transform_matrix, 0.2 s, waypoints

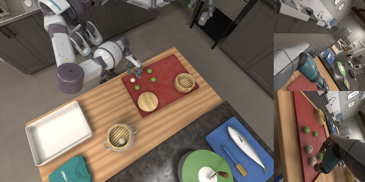R 571 -113 66, 15 -48 -87, 97 25 3, 30, tips 21 23 153, 22 94 155, 9 54 93. L 752 321 430, 31 -90 -32, -87 -40 29, 119, tips 21 14 152, 30 -130 154, 6 -130 154. Base. Camera 897 -517 996, -23 31 -92, 81 59 0
right matrix: -0.198 0.969 0.148 0.571 0.844 0.245 -0.476 -0.113 -0.498 0.031 -0.867 0.066; gripper: 0.030; thumb: 0.021 0.023 0.153; index: 0.022 0.094 0.155; middle: 0.009 0.054 0.093
left matrix: 0.391 -0.866 0.311 0.752 -0.183 -0.404 -0.896 0.321 0.902 0.294 -0.317 0.430; gripper: 0.119; thumb: 0.021 0.014 0.152; index: 0.030 -0.130 0.154; middle: 0.006 -0.130 0.154
base: 0.000 0.000 0.000

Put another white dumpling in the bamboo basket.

right matrix: -0.196 0.969 0.152 0.569 0.848 0.245 -0.470 -0.121 -0.493 0.037 -0.869 0.053; gripper: 0.031
left matrix: 0.391 -0.866 0.311 0.752 -0.183 -0.404 -0.896 0.321 0.902 0.294 -0.316 0.429; thumb: 0.021 0.013 0.152
